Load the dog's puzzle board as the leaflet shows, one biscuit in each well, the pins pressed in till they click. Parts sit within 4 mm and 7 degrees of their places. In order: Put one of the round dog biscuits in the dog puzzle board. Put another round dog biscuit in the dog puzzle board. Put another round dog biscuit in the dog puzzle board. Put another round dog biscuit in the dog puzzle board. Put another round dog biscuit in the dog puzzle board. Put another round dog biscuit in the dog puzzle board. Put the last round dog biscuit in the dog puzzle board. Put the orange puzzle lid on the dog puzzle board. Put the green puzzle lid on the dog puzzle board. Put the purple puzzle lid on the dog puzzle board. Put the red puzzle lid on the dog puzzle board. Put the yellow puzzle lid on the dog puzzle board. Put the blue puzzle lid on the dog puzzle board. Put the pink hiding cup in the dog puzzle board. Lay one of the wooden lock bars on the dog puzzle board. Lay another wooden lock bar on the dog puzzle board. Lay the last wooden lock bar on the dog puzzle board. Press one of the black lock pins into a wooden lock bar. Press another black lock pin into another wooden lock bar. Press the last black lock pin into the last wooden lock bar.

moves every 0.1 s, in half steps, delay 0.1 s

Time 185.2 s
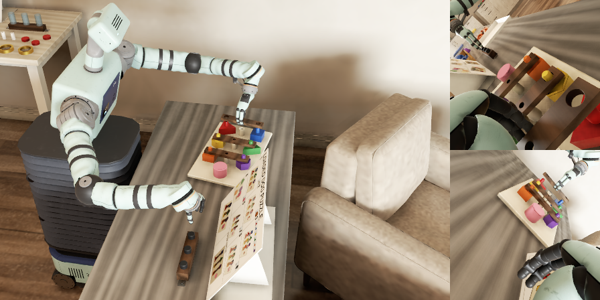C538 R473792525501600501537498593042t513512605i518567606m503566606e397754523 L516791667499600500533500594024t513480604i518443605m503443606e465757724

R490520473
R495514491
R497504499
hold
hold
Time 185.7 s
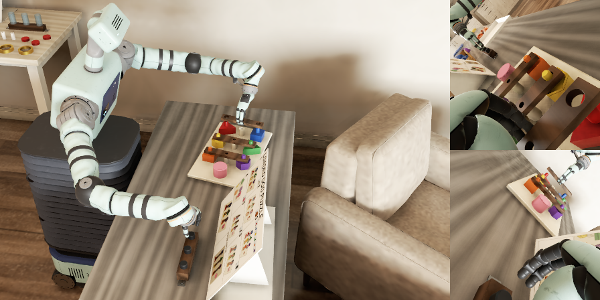C538 R472795521500600501538499592042t513512605i518567606m503566606e397755523 L517791667499600500533500594024t513480604i518443605m503443606e465757724

hold
hold
R498496504
R498496508 L499498506
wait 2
L497496502
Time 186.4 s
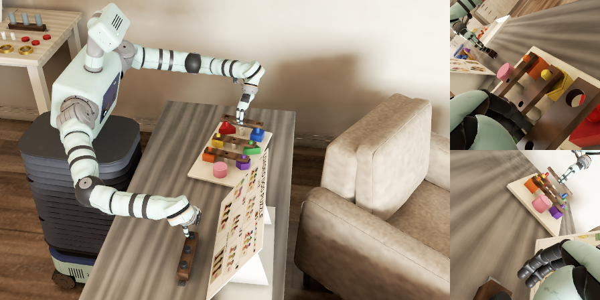C538 R472795522500600501538499592042t513512605i518567606m503566606e397755523 L517791668499600500533500594024t513480604i518443605m503443606e465757725

hold
R498502501t500505500i500495500m500495500 L497500502499502498500
R497514502i500497500m500498500 L495508503496502498500
R498522504t500501500i500499500 L495514503496502498500t500479494m501508497
R498522504498500501500t500502500i500498500m500498500 L497518502496502498500
R497518502t501510499i500492499m500495499 L497518502
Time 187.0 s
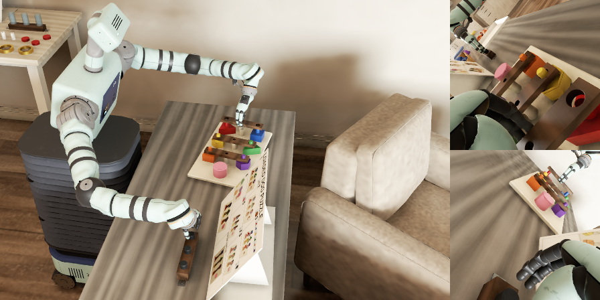C538 R472800522500600500538500592037t513515605i518564606m503564606e397758524 L516795668501600498534502594024t512480604i518443605m504442606e464760725

R498512501t500501500i500499500m500499500 L497518502
R498506501t499500500i500500499m500499500 L497516502
Rt499497500i500502500m500501500 L497510502t502478493i499513496
L497504502
L498500501
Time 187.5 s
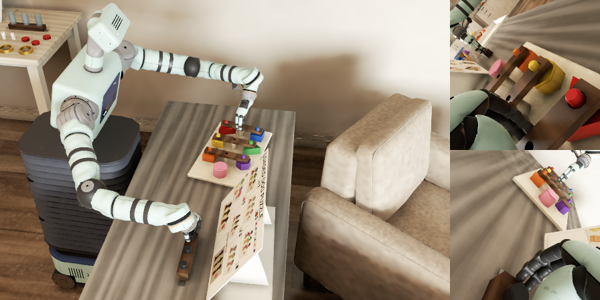C538 R472802521500600500538500592032t512517604i518561605m503562605e398759524 L516799668501600497534502594024t512480604i518443605m504443605e463762725

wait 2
Rt500502500i500499500m500498500 Lt502481495i499511497m500507498
Rt500505500i500496500m500495500 Lt501492498i500505499m500503499
R498496504i500496500 Lt500501500i500499500m500499500
Rt500504500i500496500m500495500 Lt500501500m500499500
Rt500504500i500496500m500495500 Lt500501500i500498500m500498500
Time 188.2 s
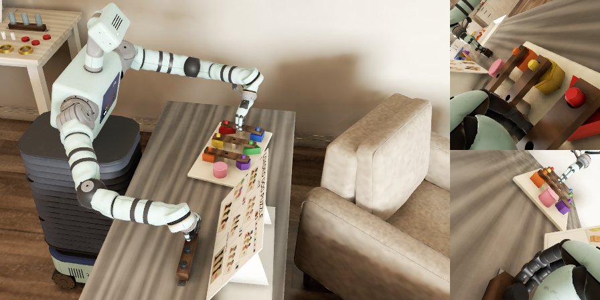C538 R472802522500600500538500592024t513521604i518558605m503557605e397759524 L516799667501600498534502594027t512482604i518442605m504441606e463762725

Rt500504500i500496500m500495500 Lt500502500i500498500m500498500
Rt500499500i500496500m500495500 Lt500504500i500496500m500496500
Rt500502500i500499500m500499500 Lt500507500i500493500m500493500
Rt501507498i500497499m501499499 L497498502t500505500
Rt501513496i500495498m501498498
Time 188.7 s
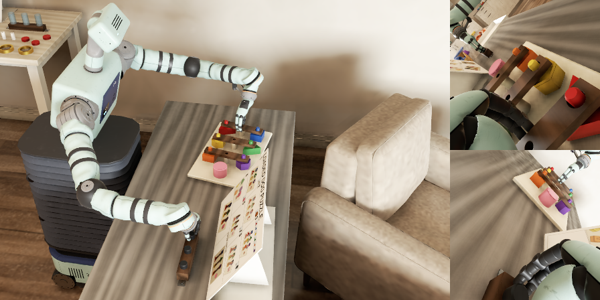C538 R472802522500600500538500592019t513522605i518555605m503554606e397759524 L516799668501600498534502594040t512488605i518435605m504434606e463762725

Rt501513496i499494498
Rt501512497i499492498m500495498 Lm499500500
L498496504
R497484502 L498486504
R499466503 L497470502
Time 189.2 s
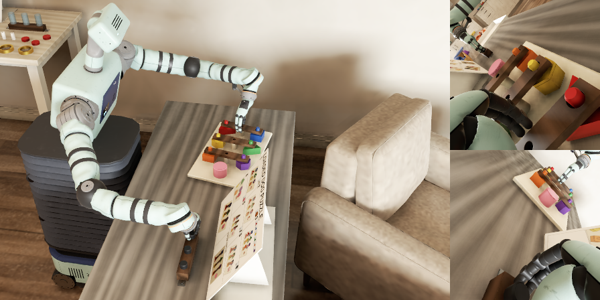C538 R472801522500600500538500592017t513524604i518554605m503554605e397758524 L516799668501600498534502594042t512488604i518434605m503433606e463762725

R499446506 L496454509500498500500
R499430510 L497442523500494500500
R508424535 L497442549501492502500
R516428568500498500500 L497450575501490502500
R523448591 L497466594501488502500
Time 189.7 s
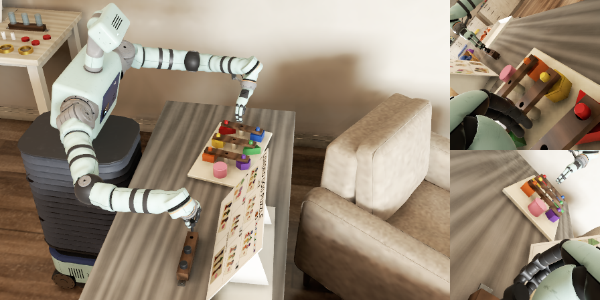C538 R474784529500600499538501593017t513524604i518554605m503554605e398751523 L516785678501600499529501596042t512488604i518434605m503433606e462755734

R526468604 L496482601501488502500
R529484609502498499500 L497492603501488502500
R529494609 L498496600501488502500
R529496609502498499500 L497496586501490502500
R530496610 L495498569501492502500
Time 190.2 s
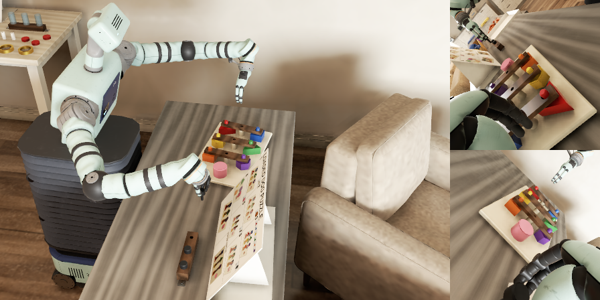C538 R482781558500600499536501593017t513524604i518554605m503554605e406753526 L516783704500600499518501598042t512488604i518434605m503433606e455753750

R530498610 L497498549
R529498609502498499500 L497496530500498500500
R529498609 L497498514502498499500
R529496609
R529496609501498497500 L497496499
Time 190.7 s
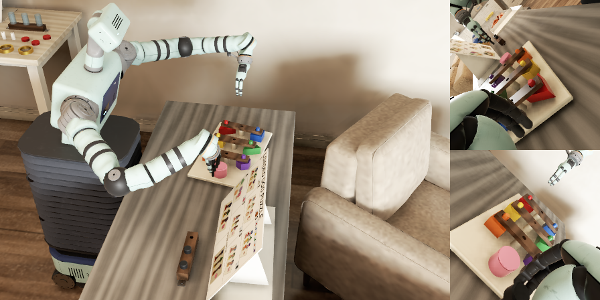C538 R491780588499600500535501594017t513524604i518554605m503554605e421756537 L515783712500600500515500599042t512488604i518434605m503433606e453753754

R529498609
R529502609
R528506607
R523512591502498499500
R518520571
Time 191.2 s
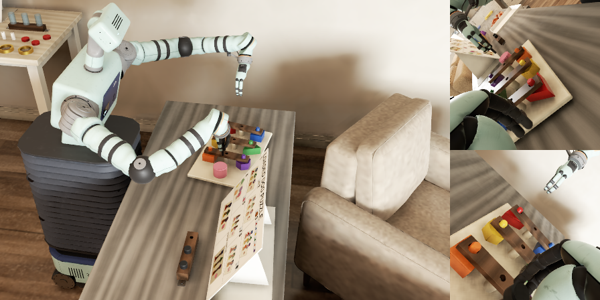C538 R499782617500600499534501594017t513524604i518554605m503554605e436757554 L516783712500600500515500599042t512488604i518434605m503433606e453752754

R510522543
R504518518
R500510507
Rt500511497m500496499
hold
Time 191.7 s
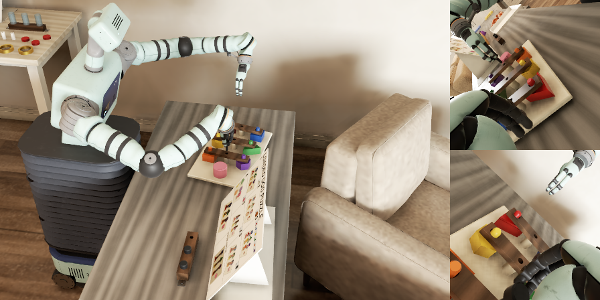C538 R501787624500600500534500594017t513524604i518554605m503554605e438759559 L515783712500600500515500599042t512488604i518434605m503433606e453752754

R498498497
hold
hold
hold
R497498495 L495496496
hold
